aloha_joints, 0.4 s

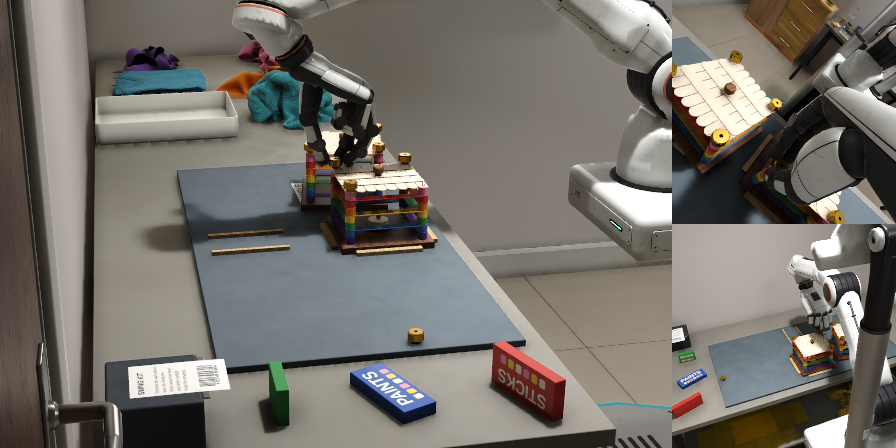R joints 4 46 62 -62 138 113, 620 -91 139, 1 0 -100, -98 -19 -1, 15, tips 27 48 176, 33 80 176, 9 87 178, -15 61 79, -31 59 72. Torso joints 482. Base. Camera 981 1706 711, -18 -92 -36, -98 20 0
[0.065, 0.804, 1.074, -1.075, 2.405, 1.970, 0.11, 0.027, 0.048, 0.176, 0.033, 0.080, 0.176, 0.009, 0.087, 0.178, -0.015, 0.061, 0.079, -0.031, 0.059, 0.072, 0.482, 0.000, 0.000, 0.000]

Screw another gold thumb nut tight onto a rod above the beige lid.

[-0.040, 0.620, 1.380, -1.094, 1.955, 1.769, 0.14, 0.026, 0.046, 0.176, 0.033, 0.082, 0.176, 0.009, 0.089, 0.178, -0.014, 0.061, 0.079, -0.032, 0.059, 0.072, 0.482, 0.000, 0.000, 0.000]
